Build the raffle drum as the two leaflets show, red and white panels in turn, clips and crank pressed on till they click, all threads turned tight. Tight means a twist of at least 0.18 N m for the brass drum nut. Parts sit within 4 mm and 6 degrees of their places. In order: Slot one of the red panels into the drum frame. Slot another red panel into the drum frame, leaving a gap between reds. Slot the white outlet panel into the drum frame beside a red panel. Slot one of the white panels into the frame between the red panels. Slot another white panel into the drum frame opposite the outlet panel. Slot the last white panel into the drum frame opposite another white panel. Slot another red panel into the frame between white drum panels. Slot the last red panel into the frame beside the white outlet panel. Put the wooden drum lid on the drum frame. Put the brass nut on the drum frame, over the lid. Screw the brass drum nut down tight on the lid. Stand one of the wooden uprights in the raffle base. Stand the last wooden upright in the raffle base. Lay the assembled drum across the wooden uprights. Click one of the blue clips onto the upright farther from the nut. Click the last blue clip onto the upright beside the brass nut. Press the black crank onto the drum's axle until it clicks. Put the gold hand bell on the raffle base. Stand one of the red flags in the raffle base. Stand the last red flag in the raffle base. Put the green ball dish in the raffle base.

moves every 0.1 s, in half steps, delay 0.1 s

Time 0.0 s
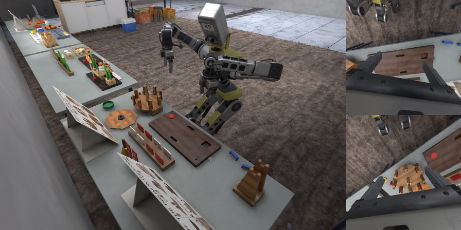C539 R491631535500600500531500405110e494588606 L544643465500600500531500405110e615598456

hold
R500496500 L500496500
R500486500e500486500 L500486500e500486500
R500472500e500470500 L500472500e500470500
R500460500e500460500 L500458500e500460500
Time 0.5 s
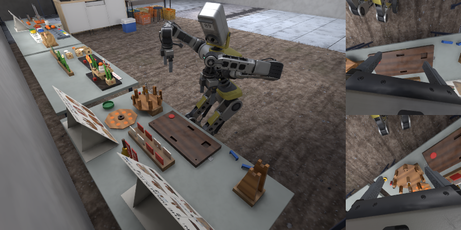C539 R491628535500600500531500405110e494587606 L544640465500600500531500405110e615597456

R500450500e502456500 L500450500e500454502
R500450500e502456500 L500450500e500454502
R500456500e500458500 L500456500e500458500
R500458500e500458500 L500458500e500458500
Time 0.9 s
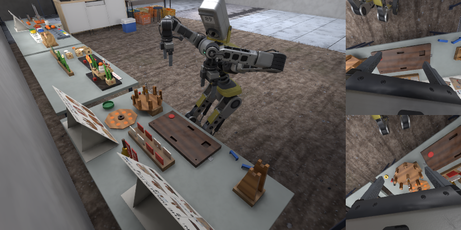C539 R491618535500600500531500405110e494578606 L544630465500600500531500405110e615587456

R500458500e500458500 L500458500e500458500
R500458500e500458500 L500460500e500458500
R500458500e500458500 L500460500e500458500
R500460500e500458500 L500460500e500458500
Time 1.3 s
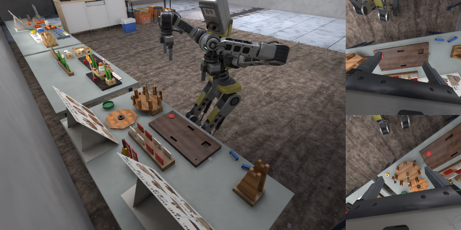C539 R491609535500600500531500405110e494569606 L544621465500600500531500405110e615578456

R500460500e500458500 L500458500e500460500
R500460500e500460500 L500460500e500460500
R500464500e498462500 L500466500e500462498
R500474500e496466503 L500476500e499468496
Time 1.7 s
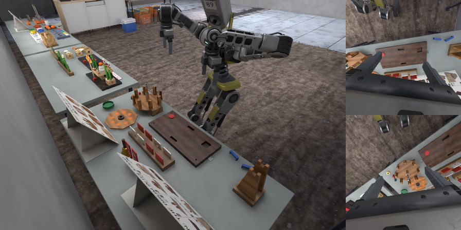C539 R491600535500600500531500405110e494560606 L544612465500600500531500405110e615569456

L500488500
hold
hold
hold
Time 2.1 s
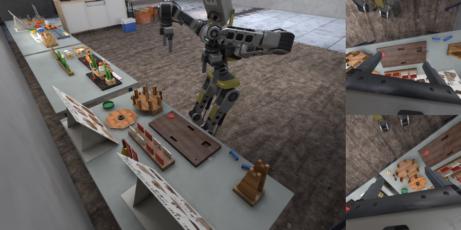C539 R491598535500600500531500405110e494556606 L544610465500600500531500405110e615565455

hold
hold
B506500509
B517500524
B529501542
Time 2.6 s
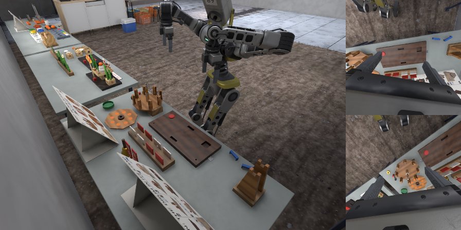C539 R491598534500600500532500405110e493556605 L545610465500600500532500405110e615565456

R495502495 L497502496 B538502555
B544503562
R502500498 B544502563
B540502557
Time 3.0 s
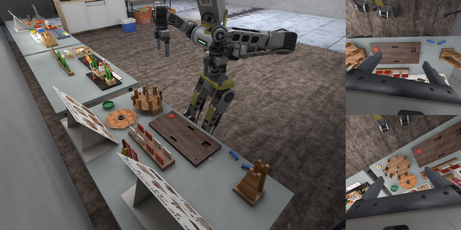C539 R484598515500600500546500411110e476556585 L548610454500600500546500411110e619566456

B531501545
B520501529
B509501511
R501498506 L501498504 B511500492
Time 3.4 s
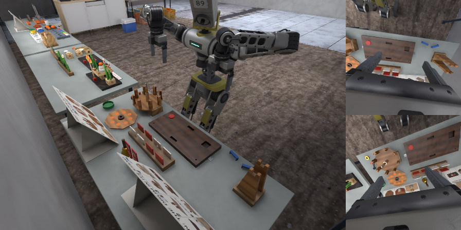C539 R480598496500600500558500418110e462556565 L552610445500600500557500418110e622566457

B524499476
R492502499 B540499464
L489504494 B549498458
L495502497 B550498458
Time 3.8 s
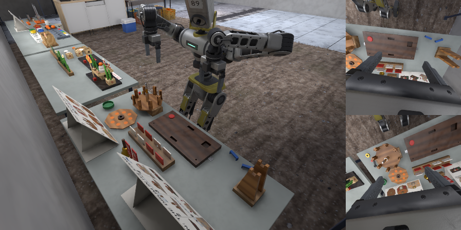C539 R469597496500600500553500415110e454556565 L537610441500600500553500415110e608565448

B542499464
B528500476
B511500490
L508498501
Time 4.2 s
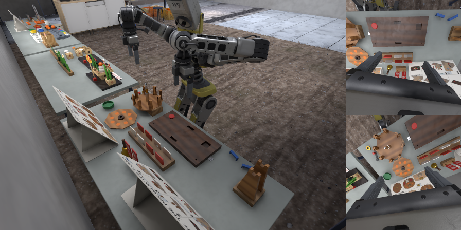C539 R445598495500600500543500410110e440556566 L508610433500600500543500410110e580565433

hold
hold
hold
hold
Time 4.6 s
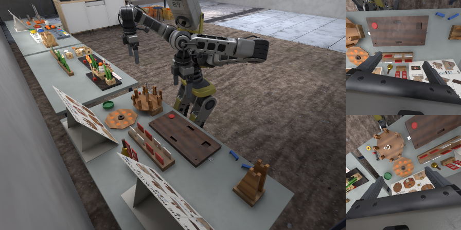C539 R446598496500600500543500410110e440556566 L509610434500600500543500410110e580565433

hold
R477508520500504500500
R453520543500510500500
R433528560500514500500
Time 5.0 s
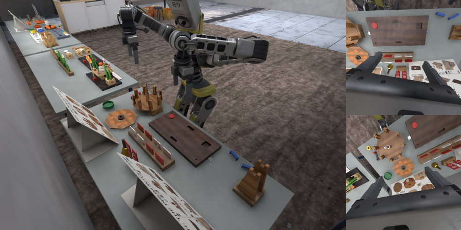C539 R445598497500600500542500409110e439556568 L509610433500600500543500410110e580565433

R426528566500514500500
R420530569500516500500e475520569
R419532571500516500500e481518568
R421532572500516500500e485520566
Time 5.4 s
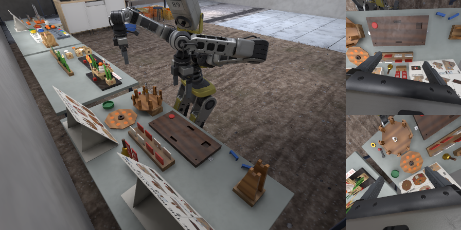C539 R429605510500600500532500405110e432561582 L509610433500600500543500410110e580565433

R421532572500516500500
R421532570500516500500
R420532569502514500500
R424530566502514500500
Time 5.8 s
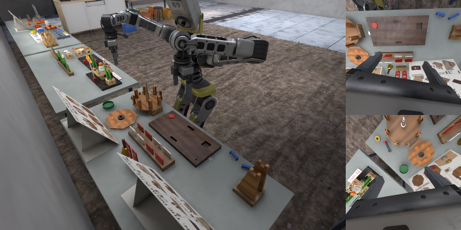C539 R411612526500600499521499402110e429566595 L509610433500600500543500410110e580566433

R433526560500514502500
R451520545500510502500e500510526
R468512528500506500500
R484504513500504500500
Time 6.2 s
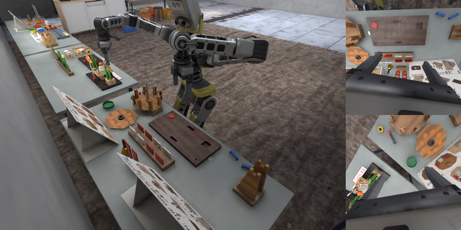C539 R397617538500600500511500401110e428571603 L509610434500600500543500410110e580566433

hold
hold
hold
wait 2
R502498498
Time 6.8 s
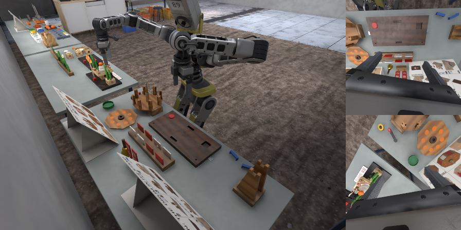C539 R395618540500600500510500400110e428571604 L509610433500600500543500410110e580565433

hold
hold
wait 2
L500502498502500502500
L500504498505500503500
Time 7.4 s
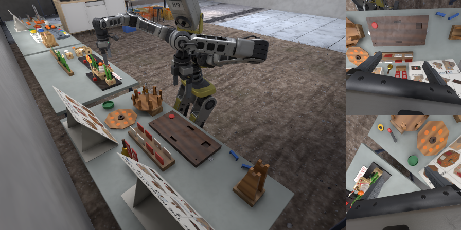C539 R395618540500600500510500400110e428571603 L509610433500600500543500410110e580565433

L497508496507502505500
L495512495509504507500
L493514493512504508500
L489518494514506510500
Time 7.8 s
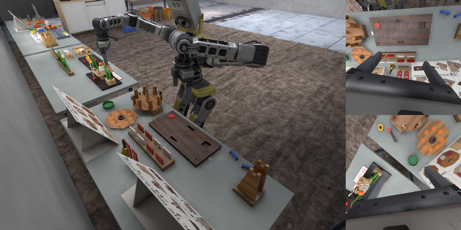C539 R395618540500600500510500400110e428571603 L508612433496600506541507409110e581570432

L485522494515508514500e502546486
L479526497517510515500e499552484
L472528501519514515500e488556480
L465530506519518515500e480560477
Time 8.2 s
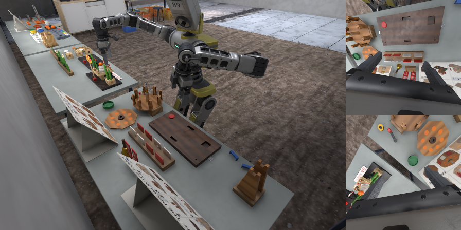C539 R395618540500600500510500400110e428571603 L504617432486597519534522409110e582579429

L457530511517520515500e472558476
L450528517517524515500e461554476
L443528524515528516500e452552478
Re500500500 L438526529513532514500e441546478
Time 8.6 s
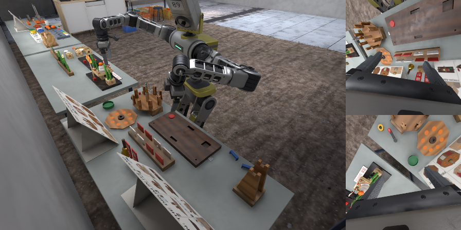C539 R395618540500600500510500400110e428571603 L494623434480592534515537408110e576591424

L433522536509536515500e433534477
L426516543505538515500e424526481
L427514547500540512500e418512484
L433510546495540509500e415498488
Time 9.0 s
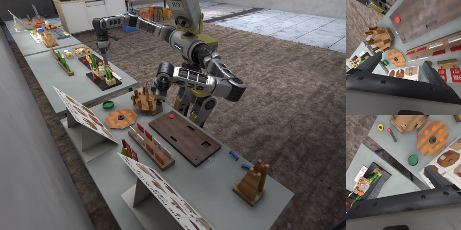C539 R395618540500600500510500400110e428571603 L480627442481588545486542411110e561600419

L437504545491540508500e415482492
L440502543487540506500e418476498
Re500498500 L444500538483538507500e421466503
L451500533481536505500e430458508
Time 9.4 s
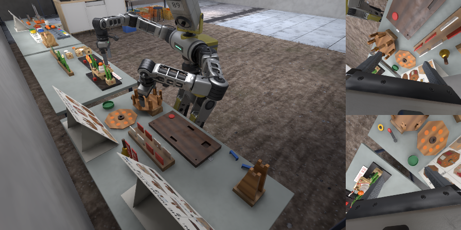C539 R395618540500600500510500400110e428571603 L466628452490590542457534417110e543597417

L456496526478532504500e435450513
L462494517476528502500e440442518
L467492510474526500500e451444521
L470488503474524502500e455442524
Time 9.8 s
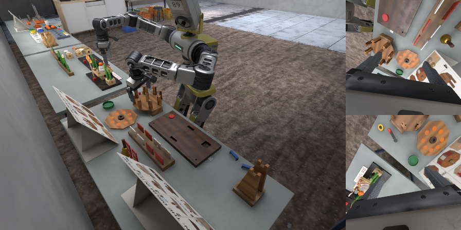C539 R395618540500600500510500400110e428571603 L457628456497596528437520425110e528587420

L475490498476520502500e467450522
L481488493478516500500e473454523
L484488491478512500500e479456522
L486488490482510501500e485464519
